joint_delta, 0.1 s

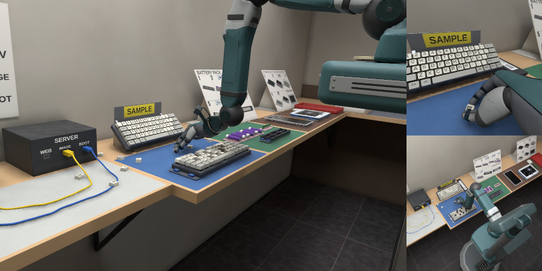R joints 1 70 109 -53 56, 621 27 834, 46 49 -74, 74 -67 1, 5, tips 16 33 125, 15 62 126, 6 44 72. Torso joints 770. Camera -23 775 1138, 56 -79 -25, -80 -59 6

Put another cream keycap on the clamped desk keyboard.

R495452485649351511t500491500i500508500m500500501
